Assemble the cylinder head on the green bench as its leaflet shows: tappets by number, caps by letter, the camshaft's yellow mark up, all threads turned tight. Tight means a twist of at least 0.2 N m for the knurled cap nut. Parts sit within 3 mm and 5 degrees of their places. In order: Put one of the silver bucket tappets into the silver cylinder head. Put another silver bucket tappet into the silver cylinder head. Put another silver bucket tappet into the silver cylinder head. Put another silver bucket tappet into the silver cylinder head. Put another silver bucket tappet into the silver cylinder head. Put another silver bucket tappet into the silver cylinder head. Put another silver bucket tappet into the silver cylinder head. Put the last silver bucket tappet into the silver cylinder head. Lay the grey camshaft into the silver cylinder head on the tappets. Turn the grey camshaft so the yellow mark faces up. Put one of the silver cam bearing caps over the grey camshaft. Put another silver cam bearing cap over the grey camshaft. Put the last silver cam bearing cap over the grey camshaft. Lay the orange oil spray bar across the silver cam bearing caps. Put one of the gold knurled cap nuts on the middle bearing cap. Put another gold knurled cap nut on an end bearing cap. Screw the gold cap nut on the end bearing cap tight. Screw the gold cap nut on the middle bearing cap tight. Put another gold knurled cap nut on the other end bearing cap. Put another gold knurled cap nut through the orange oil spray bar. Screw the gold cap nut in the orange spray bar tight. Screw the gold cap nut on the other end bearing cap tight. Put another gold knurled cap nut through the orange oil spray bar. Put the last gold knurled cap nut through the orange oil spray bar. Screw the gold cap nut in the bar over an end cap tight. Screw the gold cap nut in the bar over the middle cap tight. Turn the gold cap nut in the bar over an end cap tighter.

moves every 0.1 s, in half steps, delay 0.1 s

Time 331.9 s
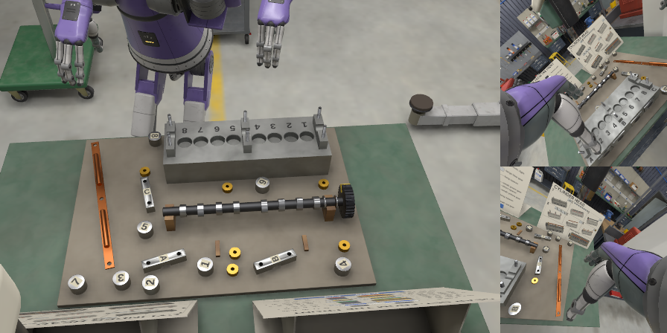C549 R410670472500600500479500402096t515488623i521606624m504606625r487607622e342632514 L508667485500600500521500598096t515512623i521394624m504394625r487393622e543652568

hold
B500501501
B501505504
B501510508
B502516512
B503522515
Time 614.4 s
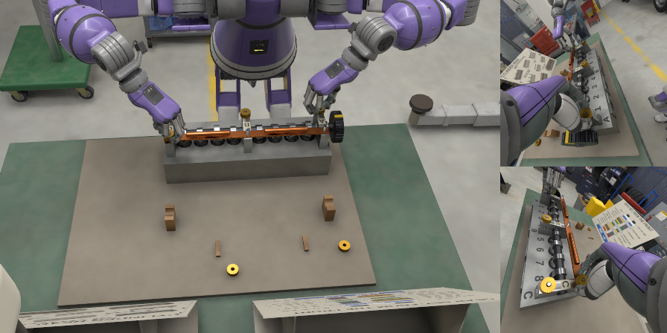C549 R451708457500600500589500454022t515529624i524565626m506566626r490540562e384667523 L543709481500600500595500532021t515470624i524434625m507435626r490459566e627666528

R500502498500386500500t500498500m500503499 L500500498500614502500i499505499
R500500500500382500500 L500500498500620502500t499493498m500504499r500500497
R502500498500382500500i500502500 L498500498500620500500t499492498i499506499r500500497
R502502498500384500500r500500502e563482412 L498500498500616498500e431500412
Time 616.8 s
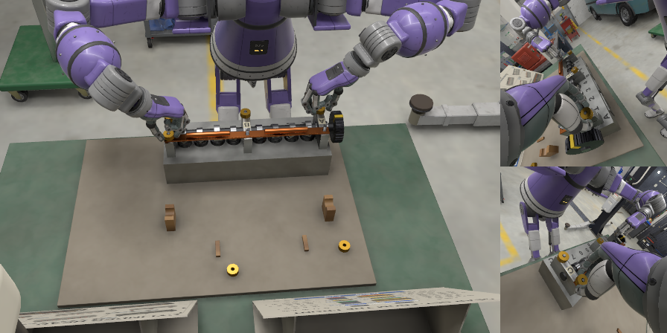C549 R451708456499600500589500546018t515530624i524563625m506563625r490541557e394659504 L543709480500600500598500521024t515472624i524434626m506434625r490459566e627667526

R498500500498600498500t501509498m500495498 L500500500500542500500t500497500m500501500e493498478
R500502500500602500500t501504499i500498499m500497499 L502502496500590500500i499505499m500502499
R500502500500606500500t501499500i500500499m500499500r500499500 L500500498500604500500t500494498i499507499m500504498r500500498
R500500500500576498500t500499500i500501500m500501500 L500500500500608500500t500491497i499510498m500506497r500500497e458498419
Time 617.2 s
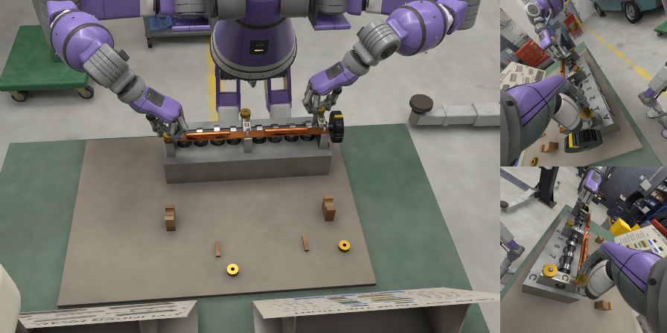C549 R451708457499600501597501477018t514530624i524563625m506564625r490542556e386663519 L543709480500600500600500509020t515470624i524434626m506436626r490459566e626667524

R498500500500498498500t501498500i500502500m500502500e498516498 L500500498500608500500
R498502498500428500500t501498500i500503500m500502499e513498458 L500500498500606500500m500505498r500500497
R500502498500394500500t500497500i500503500m500502500 L500500498500610498500t502491498r500500497
R502500500500384500500t500497500i499503500m500503500 L500500498500614498500t501494499i499505499m500503499r500500498
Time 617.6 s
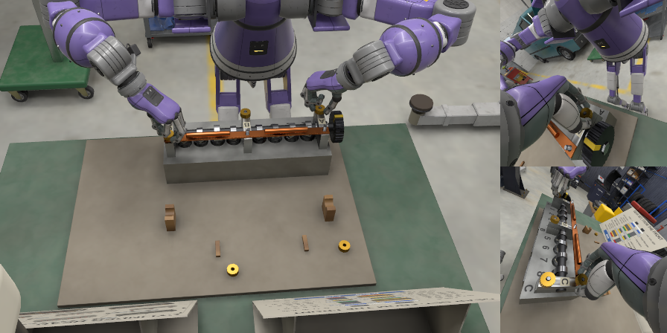C549 R451708457500600501595501469023t515528624i524566625m506566625r490541556e385667520 L543709480499600500578501438018t514469624i524437626m506436625r490459562e617667507

R502500500500382500500 L500500498500616498500t500498500i500502500m500501500r500500501e426500428
R502500498500382500500i500501500 L500500498500594500500t500501500i500499500m500499500r500500502
R502500498500384500500i500501500r500500503e561482414 L502500500500514498500t500501500i500499500m500499500r500500502e490492492
R504500500500384502500r500499505 L502502500500434498500t500502499i500499499m500498499
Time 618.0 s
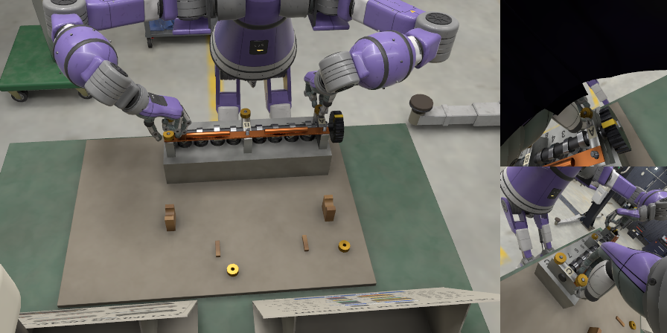C549 R451708456500600499587500549029t515525624i523569625m506569625r490541556e394663503 L542709480499600501513501401020t515470624i525435626m506435626r490459562e603667493

R504500500500384502500r500499505 L504500500500390500500t500503500i500498500m500497500
R502500500500382502500t500504500i500497500m500497500r500499507e566482440 L502500502500380502500i500497500m500497500e576500580
R500500498500382502500t500505500i500495500m500495500r500500505e563456456 L502500502500380500500m500498500
R500498500500404504500t500505500e551438476 L500498502500382500500i499497500m500499500r500500501
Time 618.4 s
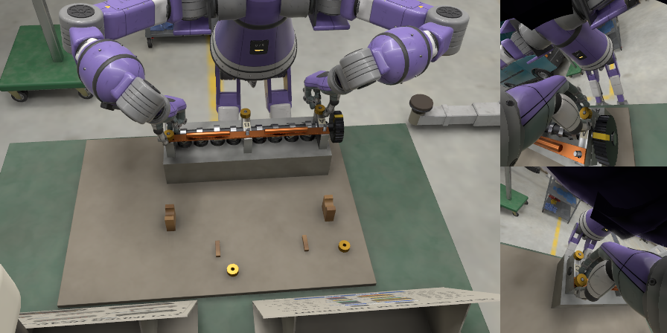C549 R452709456501600500523500597028t515525624i523569625m506568625r490540563e407661489 L543709480500600500567500426025t515473624i525433626m506432625r490459563e613667503

R498498502500486504500t500504500m500495500 L500498502498382502500t500501500i499499499r500500502
R498498500498566502500t500502499m500499499e481484521 L500498502498382502500t501498500i499507499m500503500r500501503
R494502500500602502500t501506498i500497499m500498499r500500498 L498500502500388502500t501497501i500507500m500505500
R496500500500606502500t502509497i499496498m500498498r500500497 L498498502498398504500i500502500
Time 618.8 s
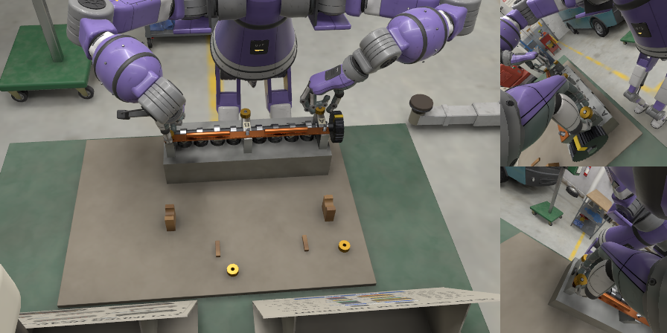C549 R452708456500600500505500600020t514529625i524565626m506563625r490540566e411653488 L543709480501600500600499499025t514472624i524432625m506432625r490460565e625666521

R498500500500604500500t502510498m500496499e444510554 L500498502498460504500t500496500i499498499m500505500
R498500500500604500500m500496498r500500497 L500498500500538502500t500498499i499504499m500501499
R498500500500606500500t502510498i500496500r500500497 L500500498502592500500t501494498i499508499m500503499r500499498
R498500502500610500500m500495498 L498500498500610500500t501494498m500503498r500500497
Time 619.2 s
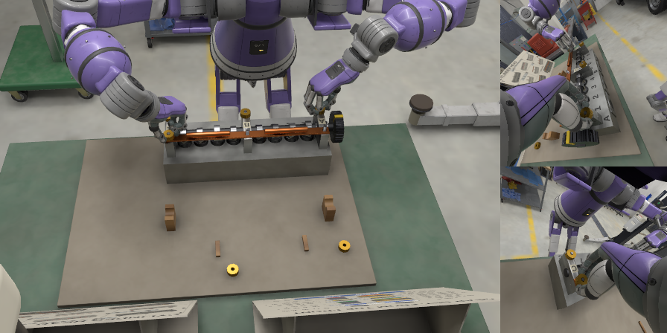C549 R451708456499600500571501570019t514530624i523564624m506564625r490540563e400655498 L543709481500600500596500527020t515470624i524433625m506435626r490460566e627666527

R500500504498614500500r500500497e437542590 L498500500500616502500t501493498i499507498m500504498r500500497
R500500504498618500500 L500500500500618500500t500492497i499507498r500500497
R500500500498616498500t502505499i499498499m500497499r500500499 L500500498500614500500t501491497r500500497
R500500496498612498500t502500500i499502500m500499500r500500502 L500500498500610500500r500500497e432500418
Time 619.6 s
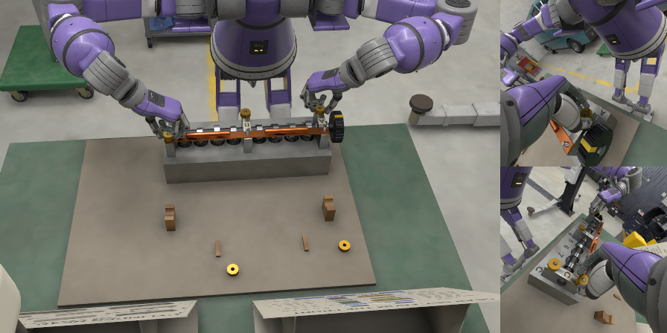C549 R451708457498600501600502498018t513531624i525562625m506565625r490540559e387662515 L543709481500600500586501449018t515469624i524436626m506436625r490460562e619668510

R500500492498578498500t500498500i499505501m500499500r500500502e481528541 L500500498500610500500t501494499i499503499m500502499r500500499
R498500494498496500500t499497500i499504501m500499500e498512496 L500500498500610498500t500499500i500501500m500501500r500500501
R498502498500426500500t499498500i499503500m500501500e515494456 L500500498500584498500t500501500i500499500m500499500r500500502e447482456
R500502498500390500500t500498500i500503500m500502500 L500500498500502498500t500502500i500499500m500498500e494476498
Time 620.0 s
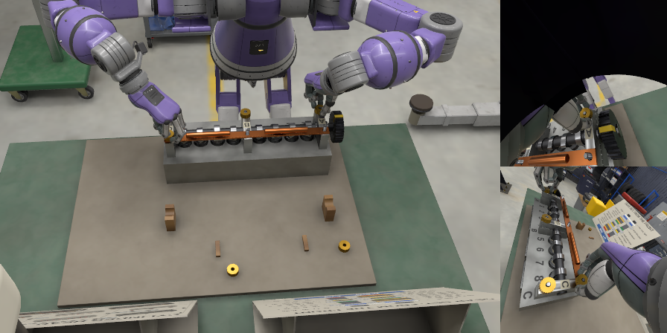C549 R451708457499600501589501454022t515529624i524565626m506566625r490540561e384667523 L542709480499600501525501403019t515470624i524435626m506436625r490460560e605668495

R502502500500382500500t500498500i500503500m500502499 L502500500498426498500t500502500i500498500m500498500
R504502500500380500500m500500499 L504500502498388500500t500503500i500498500m500497500
R504502500500380500500e559482406 L504500502500380500500m500498500
R502500498500382500500t500499500r500500501 L502500500500382502500
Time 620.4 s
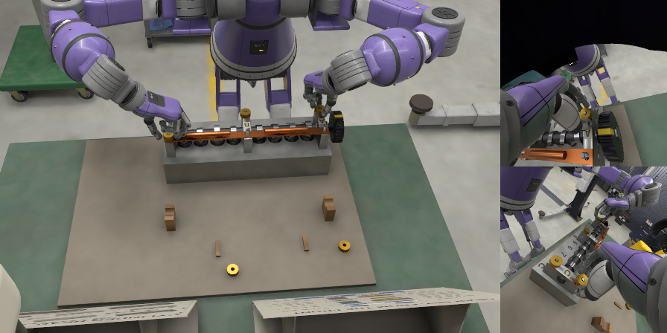C549 R451708456500600500595501531026t514527624i524569625m506568624r490540561e391664507 L543709480500600500552500415024t515472624i524433626m506433625r490460562e610666500

R500498500500380502500m500501501r500500503e570476420 L500500500500380502500t500501500i500499499r500500502e567502594
R502498500500380502500t500499500r500500503 L502500502500380502500t500501500r500500503
R502498500500382502500t501503500i500495500m500498501r500500504e564482440 L502498502500382502500t500497501i500506500m501503501r500500504
R502500500502388502500t501504501i500494500m500496501e557470458 L500498502500390502500t501497501i500504501m501504501
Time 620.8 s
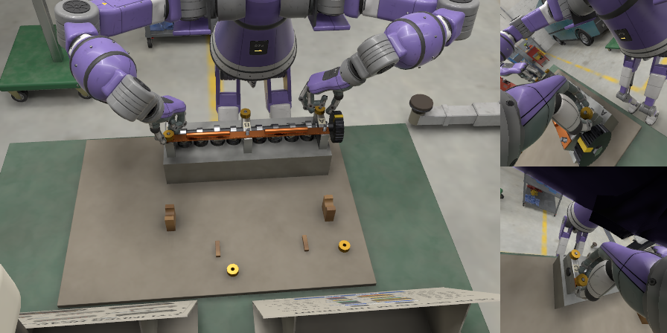C549 R451708456500600499541501591027t514526624i524569626m506568625r490540563e404660492 L543709480501600500598499481026t514473624i524432625m506432625r490460563e623667518

R500500500500404502500t501504500i500494500m500495500e547452475 L498498502498404502500i499502500m500504500
R500498500500470502500t500501500i500496500m500495500 L498500502498470502500t501499499i499502499m500501499
R500498500500544502500t500504499i500498499m500499499e488488512 L500498500498544502500t501495498i499504498m500503498r500500499e495512478
R498502498502594502500t500509497i499496498m500498498r500500498 L500502498500594502500t501491497i499507498m500504498r500500497
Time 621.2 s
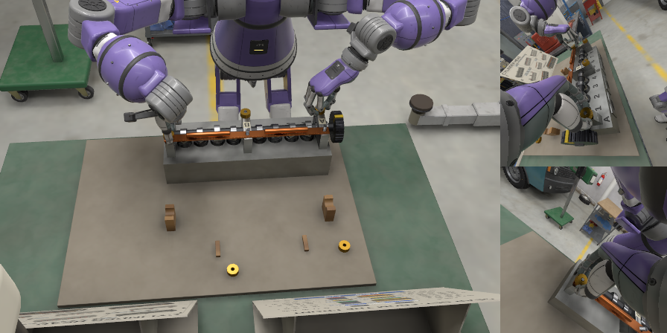C549 R451708456500600499485501599021t515528625i524564626m506564626r490540566e412654486 L543709481500600500593500537022t515471625i524434626m506434626r490460566e627665528

R496500498500610500500t501512497i499496499r500500497 L500500498502610502500t501491498m500505499
R498500500500616500500i499495498m500496498 L500500498500616500500t500491498m500504499r500500497e453500413
R498498502498616500500t503509498m499493498r500500497 L498500498500616500500i499507499r500500497
R500498500498618500500i499496499r500500497 L498500498500620500500
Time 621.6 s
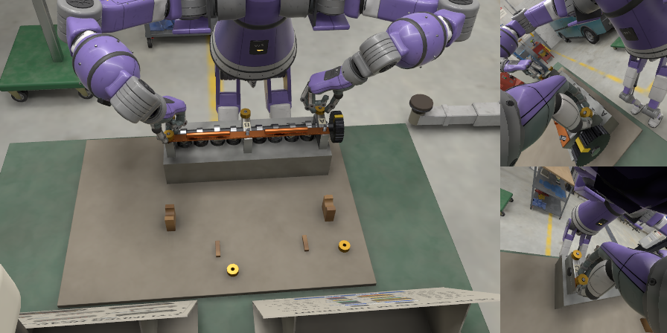C549 R451709456499600500554501584020t513530624i524563625m507568626r490540563e403656494 L543709480500600500594500467018t516469624i524435625m506436625r490460563e622668515

R502500496498618498500t504510497e437520588 L498500498500618500500t500492498i499506499r500500497e425492414
R504502490496618498500t502510497i500498500r500500497 L500500498500616500500t500495499i500502499m500501499r500500499
R506502486496622500500m496488496 L500500498500616498500t500499500i500498500m500499501r500500502e426488434
R503502478494618500500t500503499i501500500 L500502494500560498500t500499499i500497500m500498500r500500502
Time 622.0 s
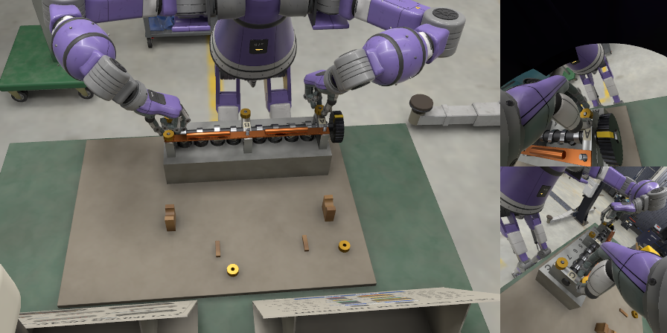C549 R450708460498600503598501518014t516536622i523559624m511571627r490540560e389661511 L542709481499600500538501407019t516471624i523437625m506437625r490460560e607668497

R499502472492618500500t500494502i500505501m495494498r500500503 L500502492500478498500t499499499i500496500m500497500
R495500468490576500500t499487503i500509501m495500499r500499506 L502504492500414498500t499499499i500496500m500496500e553498546
R495504474496492500500t499487502i500509501m497504500r500500507e502506490 L502504492500392500500e570496568
R496502492498422500500t498491501m498502500 L500500498500388500500m500498500e572500578
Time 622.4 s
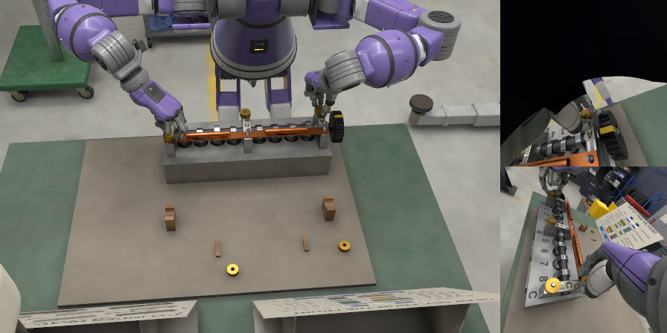C549 R452708458500600501587501450018t517532624i523563625m508568625r490540561e384666524 L543709481500600501538501408024t516473624i523433625m507433625r490460562e607667497

R498502500500392500500i500504500 L500498502498386500500
R500502500498384500500t499499500 L502500502498382500500t500501500r500500501e565496594
R502502498500382500500i500501500 L502500500498380502500t499502500r500500503
R502502498500398500500t500501500 L500498500500398502500r500500503
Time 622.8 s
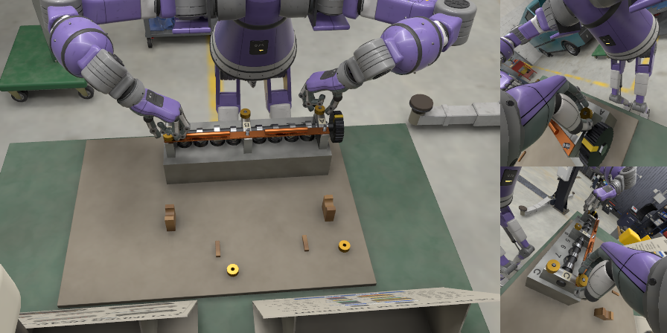C549 R451708456500600500599500512030t515524624i523569625m506569625r490540566e389663512 L543709480501600500593499462026t516472624i523431625m507432625r490460562e620667513

R502502500500438502500 L500500502500440504500t499502500
R500500500500478502500 Lr500500501
Lr500500501
hold
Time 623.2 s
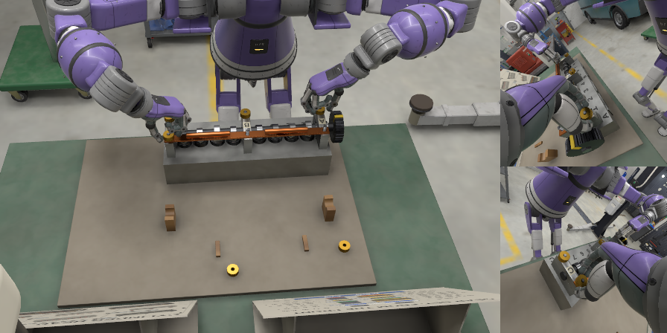C549 R451708456500600500583500556029t515525624i523569625m506569625r490540566e395661501 L543709481499600501600501509028t515474624i523431625m507432625r490460565e626667524

hold
R500502500500460500500 L500500500500460498500i500501500m500501500r500500501
R500502500500420500500m500499500e544490449 L500500500500422498500t500497500i500504500m500504500
R502502500500398502500 L500498502498456500500e509496524
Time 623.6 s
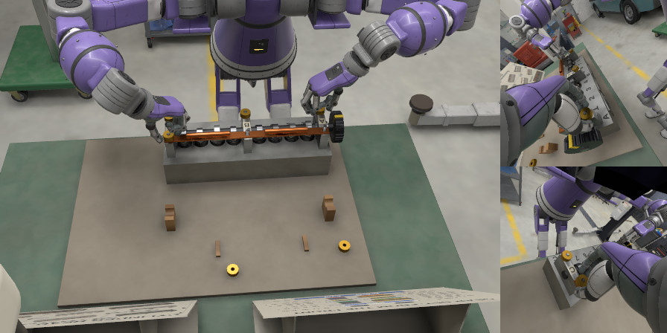C549 R451708456500600500572500570029t515525624i523569625m506569625r490540566e397661500 L543709481500600500597500526028t515475624i523432625m507432625r490460566e626667525

R502500500500396502500 L500498500498532502500i500505500m500504500
R502500498500394500500t500505500i500496500m500497501e553486454 L500498498500586500500t500497500i500499500m500499500
R502504498502388500500m500495500e555466462 L500504498502610500500i500499500m500499500e470500427
R502498500500428502500t500505500i500496500m500495500e539458481 L500502498502616500500t500497501m500499500
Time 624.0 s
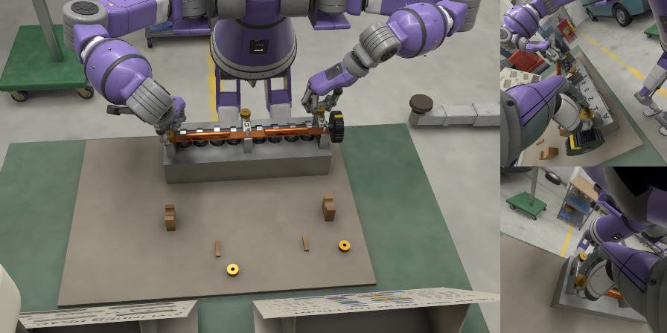C549 R451709456501600499507501600024t515527624i523567625m506566626r490540566e408658489 L543709480500600500600500502022t515471624i524433626m506434625r490460566e626667524

R500496502500510502500t500499500i500496500m500496500 L500498498500618500500t500501500i500502500
R496500500500582502500t500499500i500496500m500500499e469504525 L498500500500618500500t500497499i500504499m500503499r500500499
R494502500500612500500t501505499i500499500m500499499 L496500498500616500500t501493497i499507498m500506498r500500497e431500416
R498500500500620500500t501510498i500499499m500497498r500500498 L498500498500618500500t501493498
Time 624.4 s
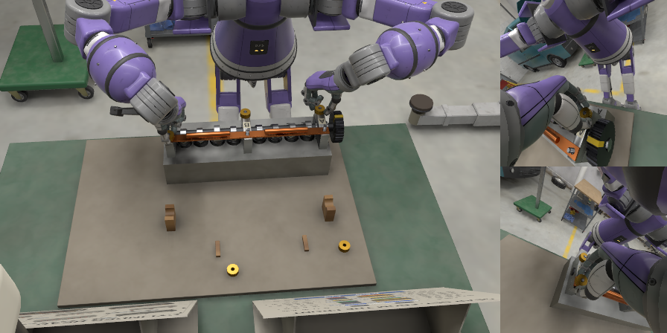C549 R451709456499600500521501598021t515527625i524563625m506564625r490540566e410654488 L543709480499600500568501427020t515469624i524434625m506434625r490460566e616667506

R500500502500618500500t501513497i499497499m500493498r500500497 L498500500500616498500t500498500i500501500m500501500r500500499e424494430
R500500500500618498500m499491497 L500500500500574498500t499504500i500498500m500498500r500500502
R502500498498620498500r500500497 L500500498500488498500t499506500i500496500m500496500
R506502494498622500500r500500497 L504502498498416500500t498505500i500496500e553502546
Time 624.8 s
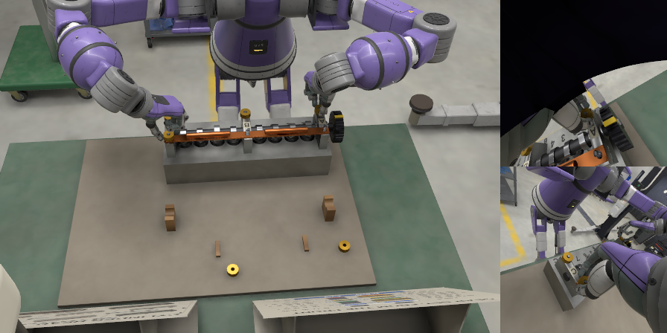C549 R450709458499600501586500551019t514531624i523561624m509570627r490540563e397657501 L542709481500600501512501401023t516472624i524434625m506434625r490460565e602666493

R508502488496622500500t502509498i500499500m496486496r500500497 L506502498498386500500
R503502480494618500500t500504499m496488497 L504502496500386500500e572500578
R499502474494618500500t499496500i501503500m496494497r500500502 L502502492502386500500
R495500468492588498500t499488502i501508501m496501499r500500505 L500502490500390502500t500499500e561494588
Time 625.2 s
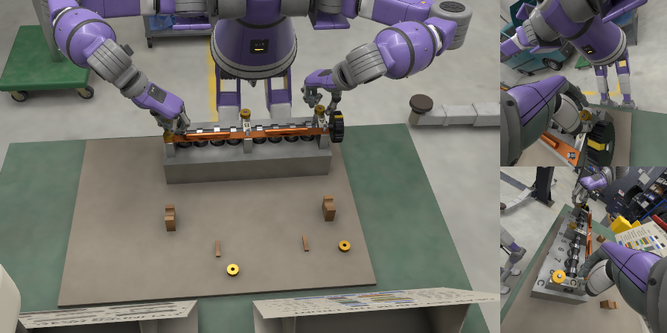C549 R452708461499600503596502474007t516540622i523559624m512565626r490540560e386664519 L543709482500600500577500436030t515476624i524431625m506431625r490460566e614667505

R491502466494514498500t499486502i501510501m496506500r500500506e496514500 L500502490500388502500
R494504488498436500500t498489502 L500500498500390502500t502499501i500503500m500503500
R500502500500400500500t498493500m498502500 L502500504500390502500t501498501i500504500m500504500
R502502502500396500500t500498501i500502501 L500498504498400502500i500505500m500504500
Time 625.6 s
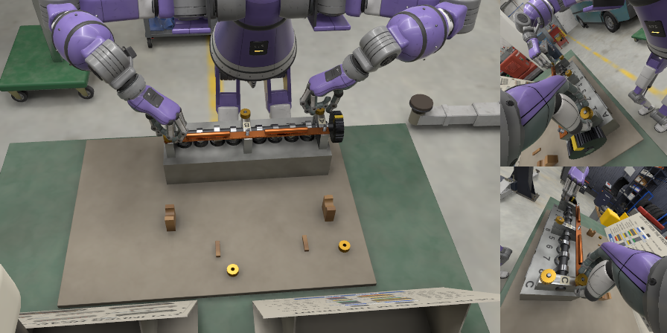C549 R451708456499600500597501478028t515525624i524568625m507569625r490540566e385667520 L543710480500600501600500510025t515473624i524432625m506433625r490460566e625666522

R502502498500398500500t500501500 L498498500498462502500t500495500i500502500m500504500
R500502496500398500500e548480421 L500500498498540500500t500498499m500501499
R500502496500396500500m501500500 L502500496500592500500t501494498i499502499m500502499r500500498
R502500498500390502500i500499500m501500501 L500500498500610502500t501491497i499505498m500504498r500500497
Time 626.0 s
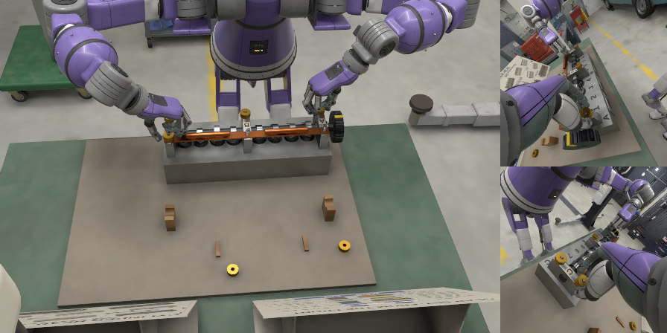C549 R451708456500600499588500548029t515525625i524570626m506569625r490540566e392663505 L543709481500600500598500518021t515470624i524434626m506435625r490460566e627666527

R502500500500384502500e564488426 L498500500500616502500i499506498
R502500500500384502500 L498500500500616500500i499507499m500505499r500500497
R500502500500386502500t500505500i500494500m500496501e559478450 L498500500500618500500i499506499r500500497
R502500500500392502500m500494500e557456462 L500500500500618500500
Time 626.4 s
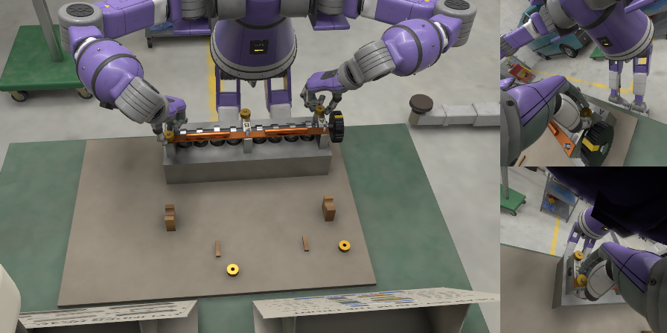C549 R451709456501600499526500597028t515525625i524568626m507568626r490540566e405661491 L543709480499600500581501441019t515469624i523435625m506435625r490460562e619668510

R500498502500442504500t500505500i500494500m500494500e538450483 L500500500500618498500t500496499i500503499m500502499r500500499
R500498502500526504500t500502499i500499499m500498499 L500500500498618498500t500499500i500500499m500499500r500500502
R496500500500590502500t500506498i500497498m500498498r500500499e465498531 L500500500500568498500t500501500i500499500m500499500e457482465
R496500500500616500500t502511497i499496499m500497498r500500497 L502500500500480498500t500501500i500498500m500498500
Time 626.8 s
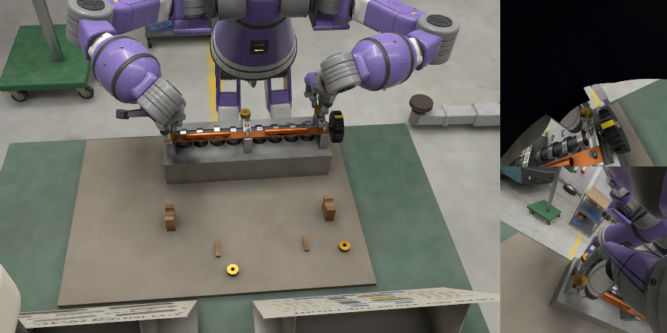C549 R451709456500600500509500600021t514527625i524563625m506563625r490540566e411654487 L542709480499600500512501401021t515470624i524434625m506434625r490460561e604668494

R498498502500618500500t502512497i499495499m499495498e438508560 L504500502498410498500t500502500i500498500m500498500
R500498502500620500500i499496499m499492497r500500497 L504500502500384500500
R502498500498616500500i500497499m499492497r500500497 L502500500500382502500
R504500496498618500500t502511497r500500497 L502500500500380502500e571504590
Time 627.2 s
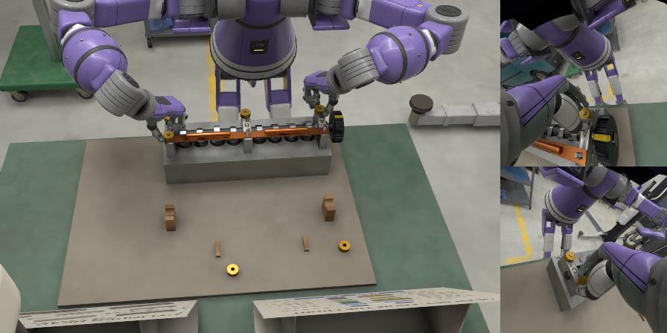C549 R450709457499600501579500562019t514529624i523559624m508568626r490540563e399656498 L542709481500600500565500424025t515472624i524432625m506432625r490460562e611666501

R506500490496600498500i500499500m497489497r500500497 L504500500500380502500
R506500484496562498500i500499500r500500497 L502500498500382502500e553492592
R503500480496530498500 L502502494500392502500t500501500i500504500m500505500r500500504
R501500476t500503500i500499500m496490497r500501498 L500502494500412504500
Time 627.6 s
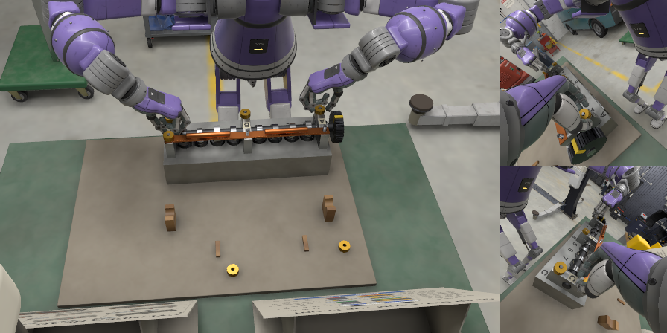C549 R451709460499600503599501511009t516538622i523558624m510567627r490540559e389660513 L543709482501600500600499497025t515472624i524432625m506432625r490460563e624666519

Rt500503500i500499500r500501498 L500502494500466504500i500504500m500500499
Ri500498500m496490497 L500502492500540502500i500504500m500499499e489512474
Rt498493502i501504501m497494498r500499509 L502502490502592500500t500498500i500501500m500504499r500500499
R499500474494506500500t498491503m496493498 L500502492502608500500t501493499i499502499m500507499r500500498
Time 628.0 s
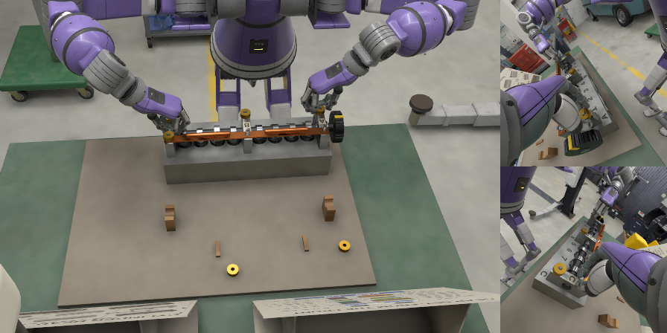C549 R451709460500600503600500509007t517539622i523557624m511566627r490541557e388661513 L543709481500600500600500502024t515473624i524436625m506432625r490460566e626667524

Rt497490503m495492497r500500507 L500500492500572500500t501489497i499504498m500508498r500500497
Rm494491497 L500502494r500500497
Rt499500500m494489496 Lt499492498i500503499r500500497
R502502494500500500500t501502499m493488495 Lt498495499i500502500m500504499r500500497
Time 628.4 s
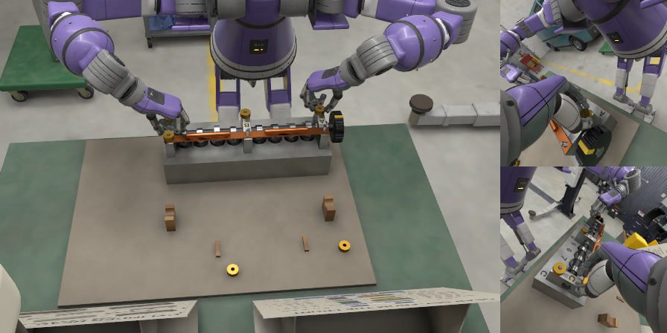C549 R451708460500600503600500509020t514529625i524561625m511567627r490541566e388661513 L543709481500600500592500462018t517470623i523437624m506436625r490460563e621669513

Rt501503499m494487495 Li500501500r500500497
Rm495487494 Lr500500497
Rm496488495 Lr500499497
Rm496487494
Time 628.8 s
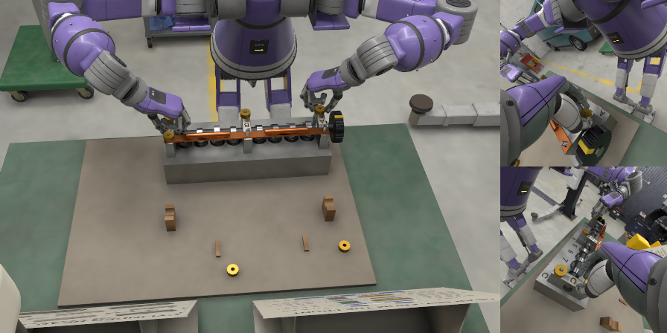C549 R451709461500600505599500511016t515532624i524561625m507564626r490541566e388661513 L543709481500600500592500462019t516470624i524436625m506435626r490460559e621668513

Rt500498500i500502500m497489494 L502502494500504500500
Rt500492500i500508500m497496495 L502502494500538500500m500505498r500499499
Rt500491500i500509500m497498495 L500504494502582500500
Rm497500496 L500504492502602498500t498494499i500503500m500507498r500499499e438500422
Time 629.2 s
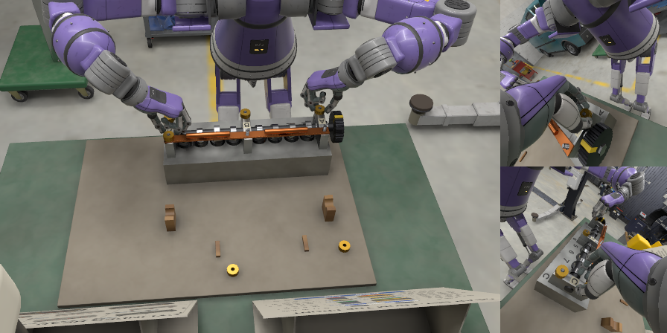C549 R451709461500600505599500511022t515528624i524566625m505565625r490541566e388661513 L543709481500600499584500446019t516469624i524436625m506435626r490458557e619669511

Rm498499497 L500502494500602498500t498494498m500506498r500499499e438496430
Rm498499498 L502502494500568500500m500504498
Rm498499498 Lt497493498i499504499m500505498
Rm498499499 Lt497492498
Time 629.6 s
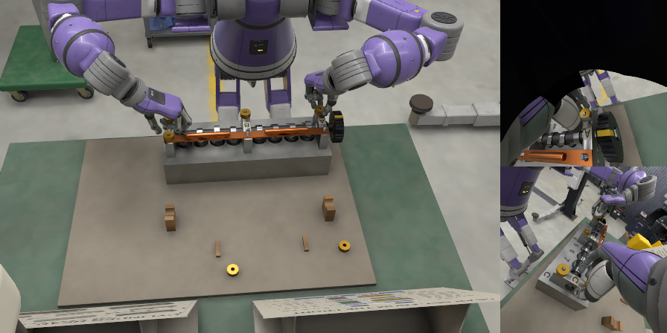C549 R451709461499600505599500511031t515523624i524571625m505568623r490541566e388662513 L543709480499600500540500408018t517470624i524437625m506436625r490457556e608669498

Rm498500500 L500502496500500498500m500506498
R501480482m498500500 Lt497492498
R501464482m498501500
R501462480494498498500m498501500
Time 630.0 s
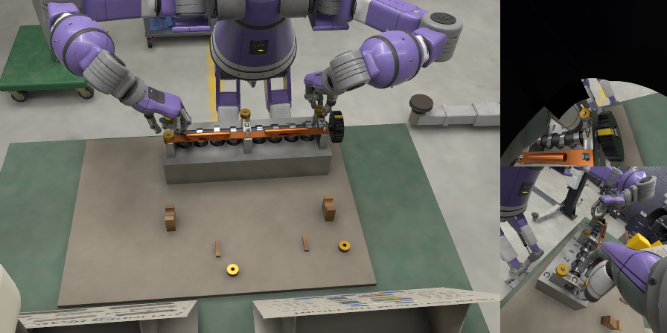C549 R451707460500600504600500510031t515523624i524571625m504568624r490541566e388662513 L543709480500600500540500408018t517469624i524436625m506436625r490457556e608669497

R500480492498486500500m502502502
R500488492498480500500m503502502 Lt498494498i499506498
R502494492498478500500
R500498492498478500500
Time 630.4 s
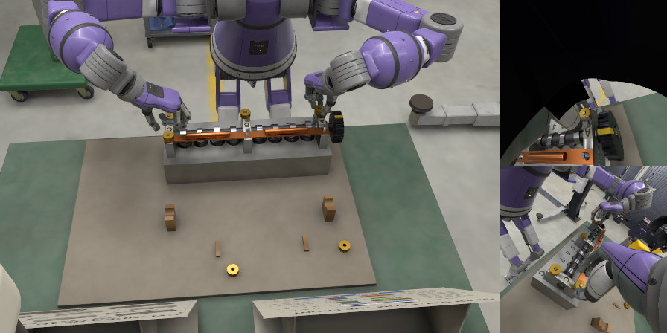C549 R451703458500600502598500520032t515523624i524571625m506571625r490541566e390659511 L543709480500600500540500408018t515469624i524436625m506435625r490457556e608669497

R500498492498480500500
R500496492498480500500
R500496490498478500500
R500498490498478500500
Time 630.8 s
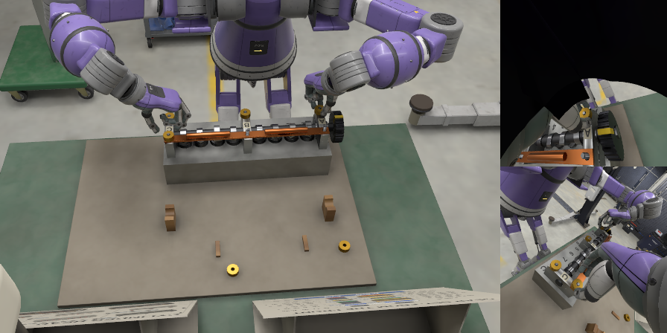C549 R451702456500600500594500534032t515523624i524571625m506571625r490541566e392658507 L543709480500600500540500408018t515469623i524436625m506435625r490457556e608669497

R500498492498478500500
R500496494498480498500
R502498494498484498500
R500500496498490500500
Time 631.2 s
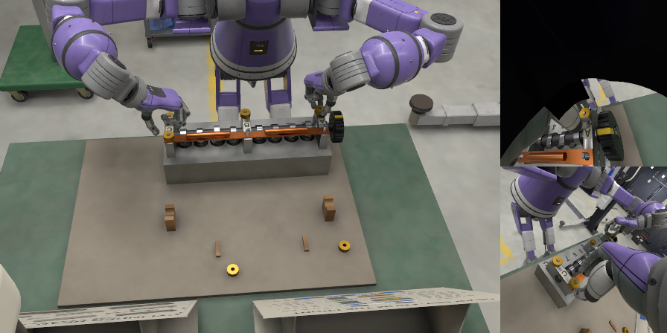C549 R451701455501600499588500548032t515523624i524571625m506571625r490541566e395658503 L543709480500600500540500408018t515469623i524436625m506435625r490457556e608669497

hold
hold
hold
R502512504502500500500 Lt499496499i499503499m500504499
R504526508504500502500 Lt500499500i500501500m500501500
